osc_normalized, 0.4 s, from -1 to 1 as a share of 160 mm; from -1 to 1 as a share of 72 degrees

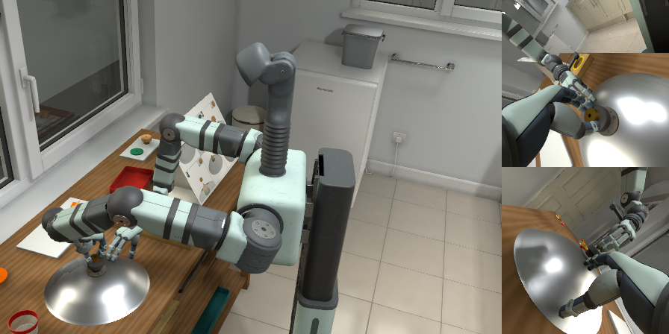R 482 -54 43, 23 44 -87, 39 77 50, 80, tips 13 -7 104, 20 86 105, 5 86 105, -8 34 56. L 527 37 114, -1 1 -100, 47 88 0, 20, tips 12 -22 104, 20 -55 105, 5 -55 105, -8 -34 52. Base. Camera 42 1144 1131, 5 -86 -51, -99 -10 7

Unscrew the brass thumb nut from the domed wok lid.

[0.000, 0.000, 0.000, 0.000, 0.000, 0.000, -0.62, 0.000, 0.000, 0.000, 0.000, 0.000, 0.000, 0.000, 0.000, 0.000, 0.000, 0.000, 0.000, -0.008, 0.000, 0.000, 0.008, -0.003, 0.624, 0.86, 0.000, 0.000, 0.000, 0.000, 0.000, 0.000, 0.000, 0.000, 0.000, 0.000, 0.000, -0.014, 0.000, 0.000, 0.000]
